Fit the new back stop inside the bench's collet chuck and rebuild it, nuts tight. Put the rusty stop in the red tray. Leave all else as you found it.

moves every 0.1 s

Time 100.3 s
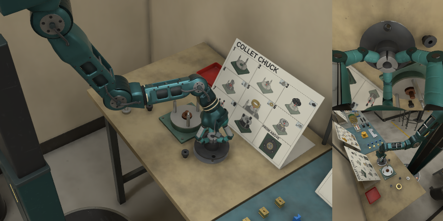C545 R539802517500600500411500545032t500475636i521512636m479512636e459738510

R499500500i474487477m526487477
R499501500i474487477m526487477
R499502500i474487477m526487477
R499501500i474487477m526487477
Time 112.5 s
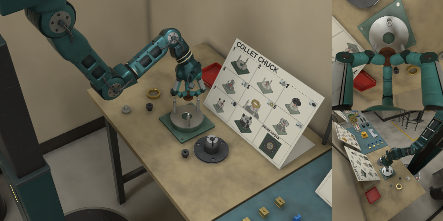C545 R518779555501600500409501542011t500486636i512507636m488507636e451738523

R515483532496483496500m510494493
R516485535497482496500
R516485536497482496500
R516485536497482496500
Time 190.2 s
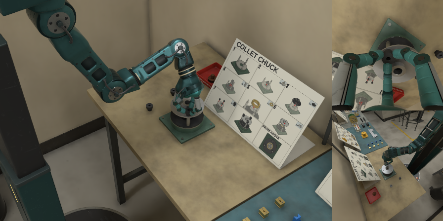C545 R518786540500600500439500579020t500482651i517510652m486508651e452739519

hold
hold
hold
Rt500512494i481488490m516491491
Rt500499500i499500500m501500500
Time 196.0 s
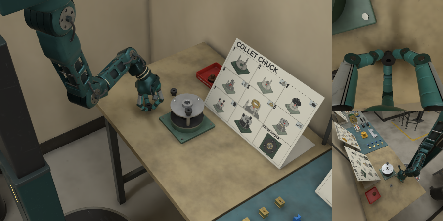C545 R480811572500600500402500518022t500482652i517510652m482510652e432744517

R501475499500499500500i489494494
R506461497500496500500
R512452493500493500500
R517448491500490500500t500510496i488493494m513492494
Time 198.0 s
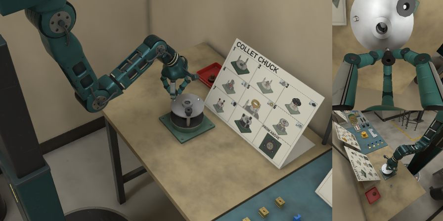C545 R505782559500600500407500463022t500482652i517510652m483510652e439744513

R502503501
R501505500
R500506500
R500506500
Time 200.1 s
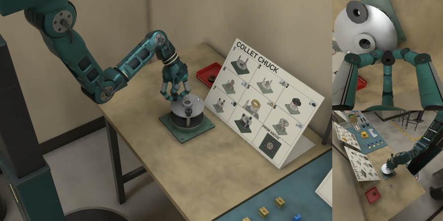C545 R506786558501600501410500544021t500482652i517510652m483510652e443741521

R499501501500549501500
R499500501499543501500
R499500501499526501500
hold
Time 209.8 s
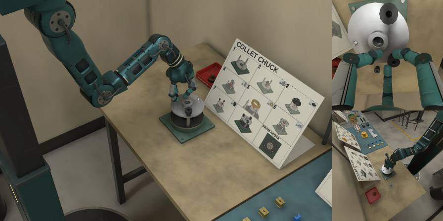C545 R510784557500600500400500507028t500481652i517510652m476514654e443742518

R494500515m510494496
R490499517m507496497
R486500520m503498499
R486501518i491495497m497502501
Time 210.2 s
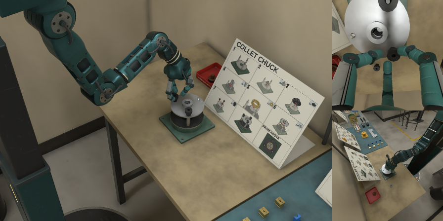C545 R508784561500600499400500507027t500480652i527515654m487507650e443742520

R488502506i487493496m495503502
R490501493i487492495
R490500486i490494496
R490499483i494496498
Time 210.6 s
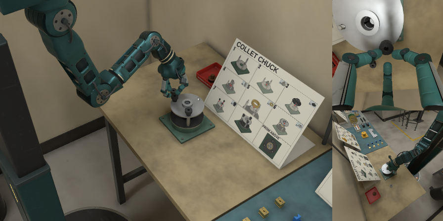C545 R502784563501600501400501507023t500478653i514508650m483510652e439743517

R489501478i501501501
R492503476t500507498i504503502
R501504482t500512497i505503502
R510505492t500513496
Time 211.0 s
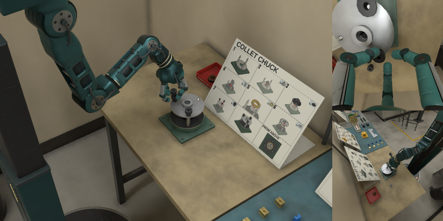C545 R502784556501600500400501507026t500474654i515509651m483510652e437744513

R516503498t500509497
R518501500t500505498
R523501502t500499500
R523502505t500496501m506496498
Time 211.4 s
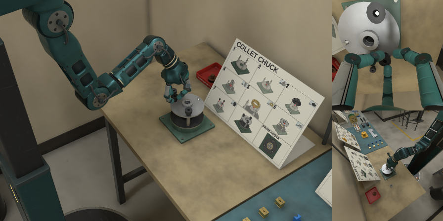C545 R505784555500600500400500506026t500485650i517510652m475514654e441743516

R512504509t500495502m511494497
R501503513m512493496
R494500515m510494496
R490498517
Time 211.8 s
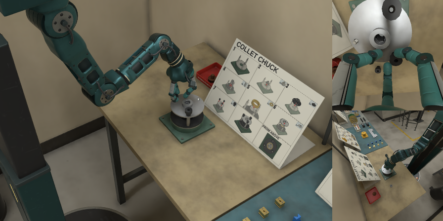C545 R510785559500600499400500507025t500480652i520512653m483510651e444742519

R486500520m499501501
R483501519i492495498m496502502
R484502508i487492496
R488501495i486492495
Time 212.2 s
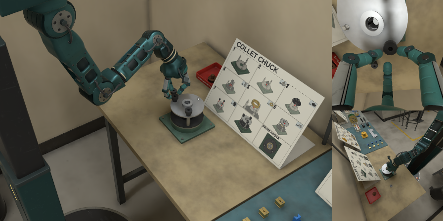C545 R504785564500600499400500507027t500480652i522513654m483510652e441742519

R490500486i489494495
R490500482i499499499
R490501476t500503499i503502501
R492502472t500505498
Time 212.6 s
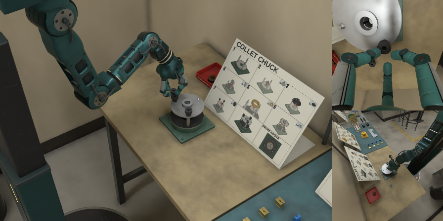C545 R502784562502600502400502506023t500476653i514508650m483510652e437744515

R497503474498502502500t500507498i503502502
R503501483t500510497
R506496498t500509498
R508493510t500499500m499501500
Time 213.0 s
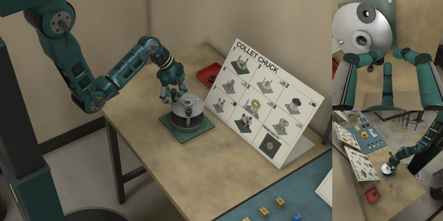C545 R502783554501600501400501508022t500482651i518510652m483510652e437744513

R509498515t500496501i501500500
R508504513500497500500
R505508506500489500500
R501509500500483500500t500499500
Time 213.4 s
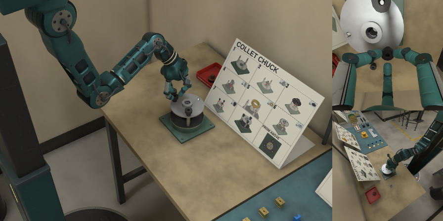C545 R505784559500600500400500501026t500479652i518511652m482511652e440743516

R499508498500480500500
R500505500500483500500
R500502501500491500500
hold
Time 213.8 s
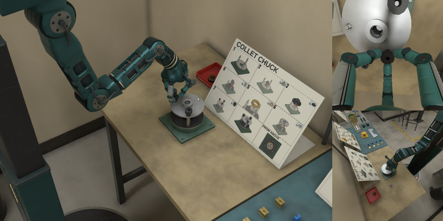C545 R505786559500600500402500479027t500478652i518511652m481511652e439744514

hold
hold
Rt500504500i497498500m503498500
Ri496498500
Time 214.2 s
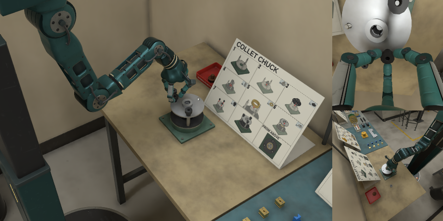C545 R505786559500600500402500479026t500479652i518511652m482510652e439744514

Rt500499500
Rt500507497i491495496m509495496
Rt500518491i479488487m520488488
Rt500521490i476486484m523487485
R500500500500504500500t500519490
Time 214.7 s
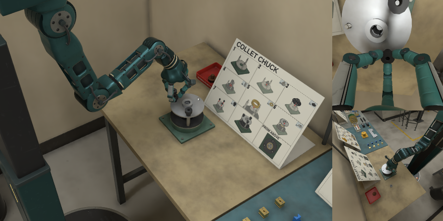C545 R505786559500600500402500479021t500481652i516509652m484509651e439744514

R500500500500514500500
R500500499500524500500
R500500499500529500500t500521489i474485482m524486484
R499500500500530500500t500523487i471483479m527484481
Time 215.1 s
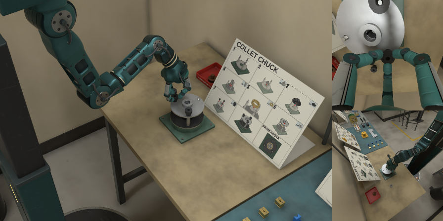C545 R505786559500600500400500507020t500481652i516510652m485509651e440743517

R499500499500530500500t500525485i468481475m529483478
R499500499500527500500
R499499499500520500500i468481476
R499499500500499500500t500524486i468481476
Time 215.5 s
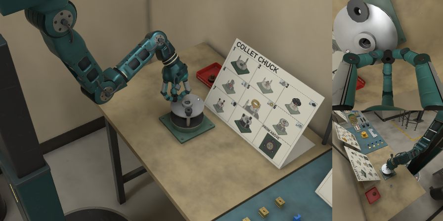C545 R506786559501600500409501541020t500482651i516509652m485509651e443742520

hold
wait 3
Rt500522488i471483479m528484481
Rt500510495i486492492m514492493
Rt500499500i500500501m500500501
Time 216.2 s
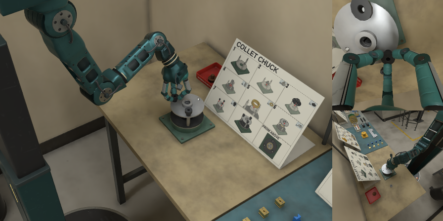C545 R506786559501600500406501535021t500481651i517510652m484509652e442742520

Ri501500500m499500500
Rt500499500i501501500m499501500
Rt500499499i501501499m499501499
Rt500498499i502501499m498501499
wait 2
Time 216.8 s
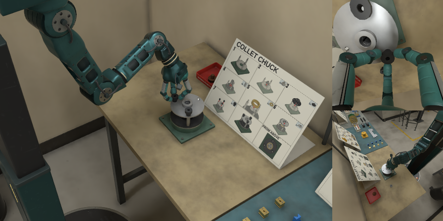C545 R505786559501600500406500535028t500477651i520511652m481511651e442742520

Rt500500501i502501501m498501501
Rt500499501m498501501
R500493500t500498501m498501501
R500483501
R500478512500499500500
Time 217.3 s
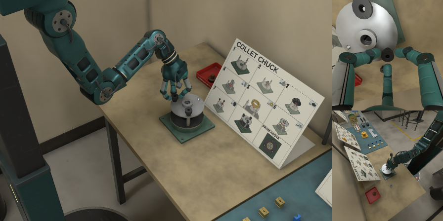C545 R505784559501600500406501535032t500476652i521512653m479512652e443742520

R500481527500498500500
R500491541500497501500
R500503547500497501500
R499516546500497501500
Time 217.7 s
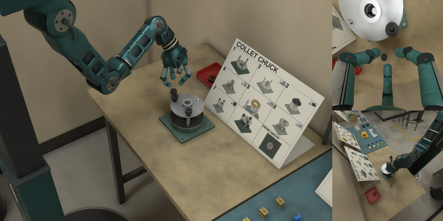C545 R505778571500600500405500532032t500475652i521512653m479512652e448737530

R499527541500497500500
R499534535
R499537531501498499500m499501500
R499533525501498500500
